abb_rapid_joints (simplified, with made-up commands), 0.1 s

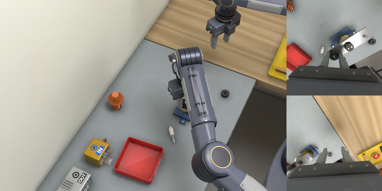R joints 68 25 70 80 -44 90 -140, 432 -434 166, 1 0 -100, -64 -77 -1, 46. L joints -26 76 66 42 -72 103 -167, 493 -183 112, 0 0 -100, -77 -64 0, 29. Torso joints 441. Camera 348 628 1291, 20 -55 -81, -95 -30 -3
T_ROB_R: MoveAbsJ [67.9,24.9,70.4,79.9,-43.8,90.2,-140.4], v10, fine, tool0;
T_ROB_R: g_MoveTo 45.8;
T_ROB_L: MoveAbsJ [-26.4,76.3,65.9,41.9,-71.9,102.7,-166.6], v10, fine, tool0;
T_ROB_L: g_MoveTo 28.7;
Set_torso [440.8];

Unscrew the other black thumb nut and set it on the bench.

T_ROB_R: MoveAbsJ [65.9,22.9,65.9,80.0,-41.3,88.4,-115.6], v200, fine, tool0;
T_ROB_L: MoveAbsJ [-27.0,75.6,63.1,41.7,-69.4,101.8,-137.4], v150, fine, tool0;
T_ROB_L: g_MoveTo 0.0;
